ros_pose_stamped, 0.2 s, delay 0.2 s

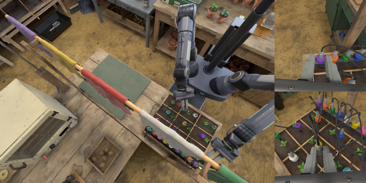R 468 -22 235, 50 57 -65, 75 -66 0, 11. L 634 228 210, 79 -12 -59, -17 -99 -2, 20. Base. Camera 780 -102 1018, -27 -26 -92, -59 80 -5
right_pose: {position: {x: 0.4681, y: -0.0216, z: 0.2352}, orientation: {x: -0.827, y: -0.374, z: -0.382, w: 0.172}}
right_gripper: {position: 0.0106}
left_pose: {position: {x: 0.6341, y: 0.2279, z: 0.2097}, orientation: {x: 0.889, y: -0.081, z: 0.449, w: 0.027}}
left_gripper: {position: 0.0197}
base: {forward: 0.0000, left: 0.0000, turn_left: 0.000}

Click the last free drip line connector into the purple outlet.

right_pose: {position: {x: 0.4903, y: 0.0930, z: 0.2335}, orientation: {x: -0.823, y: -0.382, z: -0.382, w: 0.174}}
right_gripper: {position: 0.0000}
left_pose: {position: {x: 0.5722, y: 0.2804, z: 0.2616}, orientation: {x: 0.876, y: -0.046, z: 0.480, w: -0.004}}
base: {forward: 0.0000, left: -0.0001, turn_left: 0.000}
